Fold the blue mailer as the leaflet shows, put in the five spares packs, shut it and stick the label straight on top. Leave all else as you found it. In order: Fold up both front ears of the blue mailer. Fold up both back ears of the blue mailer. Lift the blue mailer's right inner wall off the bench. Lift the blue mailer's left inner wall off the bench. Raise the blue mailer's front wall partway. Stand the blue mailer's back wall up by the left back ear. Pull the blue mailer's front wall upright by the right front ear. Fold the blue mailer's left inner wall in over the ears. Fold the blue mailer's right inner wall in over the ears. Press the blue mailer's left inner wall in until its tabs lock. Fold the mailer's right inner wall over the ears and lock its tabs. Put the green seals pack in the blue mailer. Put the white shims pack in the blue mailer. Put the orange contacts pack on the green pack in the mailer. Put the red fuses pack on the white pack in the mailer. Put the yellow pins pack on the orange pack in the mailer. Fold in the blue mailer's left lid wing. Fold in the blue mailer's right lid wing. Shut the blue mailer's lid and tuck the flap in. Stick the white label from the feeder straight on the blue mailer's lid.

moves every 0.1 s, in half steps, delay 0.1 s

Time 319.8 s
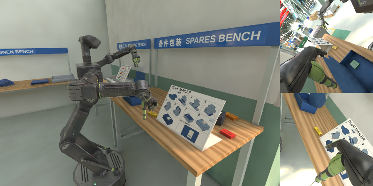C518 R512594429503600506543493590096t515489623i523600626m507604626r490540566l479539560e429546400 L495544609516598490485512598095t515508624i524398625m506398625r490460566l479461560e419527645

B537446469
B539443468
B540441467
B540441467
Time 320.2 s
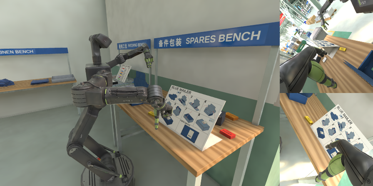C518 R527594402504600506551493585096t515489623i523600626m507604626r490540566l479539560e442546381 L527544583514598488495512599095t515508624i524398625m506398625r490460566l479461560e455527627

B540442467
B540442468
B539444469
B537446470
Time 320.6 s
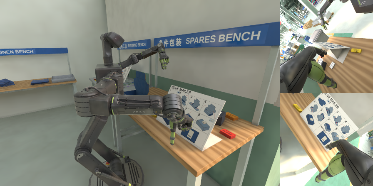C518 R540594373504600506559493580096t515489623i523600626m507604626r490540566l479539560e453546361 L558544553513598487504512599095t515508624i524398625m506398625r490460566l479461560e490527604

B534450471
B532454474
B529459476
B525464479
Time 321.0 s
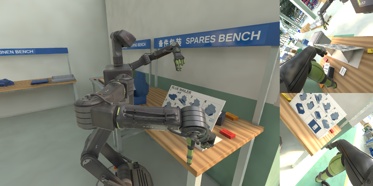C518 R549594349505600506566493575096t515489623i523600626m507604626r490540566l479539560e460546344 L581544527512598486512512598095t515508624i524398625m506398625r490460566l479461560e517527583

B521469483
B517475487
B513483490
B508490493
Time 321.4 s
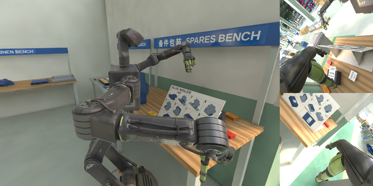C518 R552594335505600505569493572096t515489623i523600626m507604626r490540566l479539560e464546334 L592544511511598486517512598095t515508624i524398625m506398625r490460566l479461560e531527571

B503496497
hold
hold
hold
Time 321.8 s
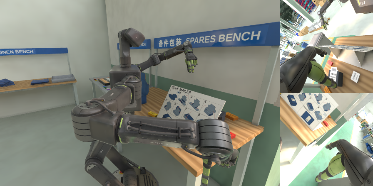C518 R552594335505600505569493572096t515489623i523600626m507604626r490540566l479539560e464546333 L593544511511598486517512598095t515508624i524398625m506398625r490460566l479461560e532527570

hold
hold
hold
hold
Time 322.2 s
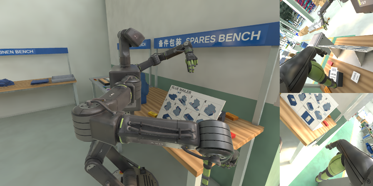C518 R553594334505600505569493572096t515489623i523600626m507604626r490540566l479539560e464546333 L593544510511598486517512598095t515508624i524398625m506398625r490460566l479461560e533527569

hold
hold
L502544496502490502500t500494500i500505500m500506500
L507590491503482506500m500510500
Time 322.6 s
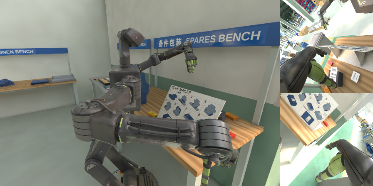C518 R552594334505600505569493572096t515489623i523600626m507604626r490540566l479539560e464546333 L593545510512598486516512598095t515508624i524398625m506398625r490460566l479461560e532527569

L509612491503480506500t500495500i500504500m500505500e492544521
L509608491502478504500t500495500i500504500m500505500e490538519
L507608491503478506500i500505500e493536513
L507608491503478506500t500493501i500502501m500504500r500500499l500500499e501538506
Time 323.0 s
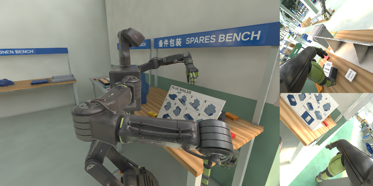C518 R553594335505600505569493572096t515489623i523600626m507604626r490540566l479539560e464546333 L595572508508599491498509600078t515500624i524406626m506407625r490460566l479461560e531537574

L507608489503478506500t500499500i500502500m500501500r500501500l501500500e504538502
L509608491503478506500r500501500e500538502
L509610491504478504500r500500501e506540497
L507608491504478504500r500499500e509536493
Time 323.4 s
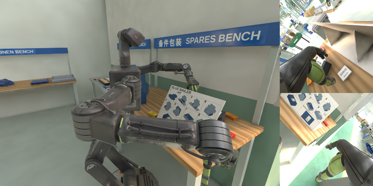C518 R553594334505600505569493572096t515489623i523600626m507604626r490540566l479539560e464546333 L597596505504600495481506598075t515498624i524408626m506408625r490460566l479461560e532546574

L507604489502480504500
L507598491502480504500
L504560494502488502500
L500520500
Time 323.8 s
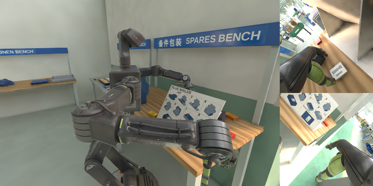C518 R552594334505600505569493572096t515489623i523600626m507604626r490540566l479539560e464546333 L599614503501600496469504595075t515499624i524408626m506408625r490460566l479461560e533552572

hold
hold
hold
L498532504500496500500
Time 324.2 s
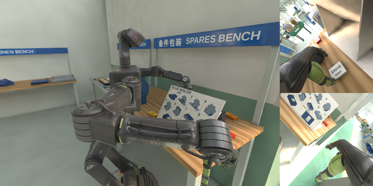C518 R552594334505600505569493572096t515489623i523600626m507604626r490540566l479539560e464546333 L599615503501600497469503595075t515499624i524408626m506408625r490460566l479461560e534553572

L498564504500492500500
L496568504e503526492
L498548504
L498538502
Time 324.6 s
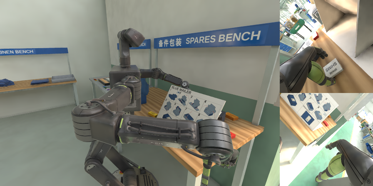C518 R553594334505600505569493572096t515489623i523600626m507604626r490540566l479539560e464546333 L599628503501600497465503594075t515499624i524408626m506408625r490460566l479461560e534559570

L498534502
L496518502
L498504502
hold
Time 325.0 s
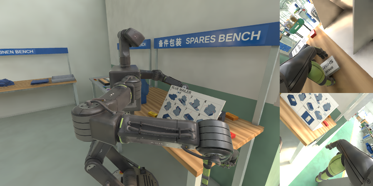C518 R552594334505600505569493572096t515489623i523600626m507604626r490540566l479539560e464546333 L599633503501600497465503594075t515499624i524408626m506408625r490460566l479461560e534561570

hold
Lt500495500i500504500m500505500
hold
Lt500495500i500504500m500505500
Lt500495500i500504500m500505500
Li500504500m500505500
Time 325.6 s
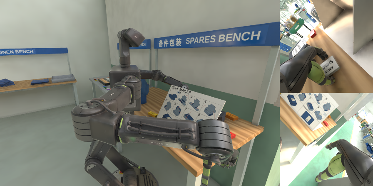C518 R552594334505600505569493572096t515489623i523600626m507604626r490540566l479539560e464546333 L599633503501600497465503594066t515494624i524412626m506413625r490460566l479461560e534562570

Lt500496500i500504500m500505500
Lt500496500i500504500m500505500
Lt500496500i500504500m500505500
Lt500496500i500505500m500505500
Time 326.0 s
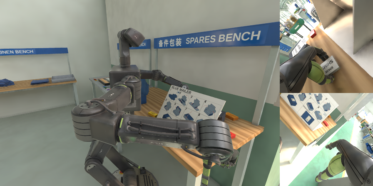C518 R552594334505600505569493572096t515489623i523600626m507604626r490540566l479539560e464546333 L599633503501600497465503594055t515489624i523417626m506420625r490460566l479461560e534562570

Lt500496500i500505500m500505500
Lt500496500i500505500m500505500
Lt500501500i500505500m500501500
Lt500498500i500501500m500502500
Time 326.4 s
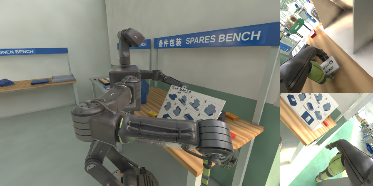C518 R552594334505600505569493572096t515489623i523600626m507604626r490540566l479539560e464546333 L599633503501600497465504594048t515487625i524423626m506424626r490460566l479461560e534562570

Lt500490499i500503499m500504498r500500498l500500498
Lt501482498i500506499m500507498r500500497l500500497
Lt501481497i499508499m500508498
Lt501481497i499509499m500510498r500500497l501500497
Lr500500497
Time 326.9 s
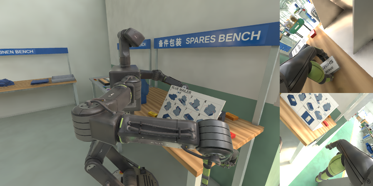C518 R552594334505600505569493572096t515489623i523600626m507604626r490540566l479539560e464546333 L599633503501600497465503594045t515484624i524423625m506425625r490460563l479461557e534562570

Ll501499498
Lr500500497l500500498
hold
L498494502r500499497l500500498
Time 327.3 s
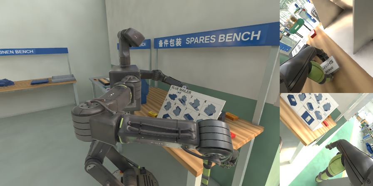C518 R552594334505600505569493572096t515489623i523600626m507604626r490540566l479539560e464546333 L599633503501600497465503594045t515484624i524424625m506425626r490460560l479460554e534562570

L498468502
L498438502
L498410500t502482497r499499498l500499499e495452514
L496394504e493444515
